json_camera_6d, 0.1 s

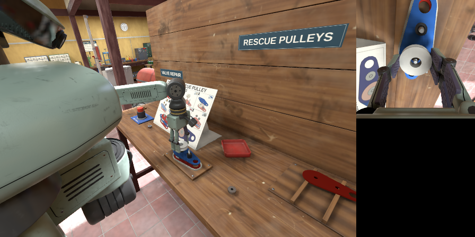R 13 112 686, 8 90 43, -69 36 -63, 55. Base. Camera 467, -8 -90 -42
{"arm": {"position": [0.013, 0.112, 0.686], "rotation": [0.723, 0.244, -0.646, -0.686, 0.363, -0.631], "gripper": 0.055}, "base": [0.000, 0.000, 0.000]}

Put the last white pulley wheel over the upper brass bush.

{"arm": {"position": [0.013, 0.113, 0.687], "rotation": [0.721, 0.228, -0.654, -0.687, 0.358, -0.633], "gripper": 0.046}, "base": [0.000, 0.000, 0.000]}
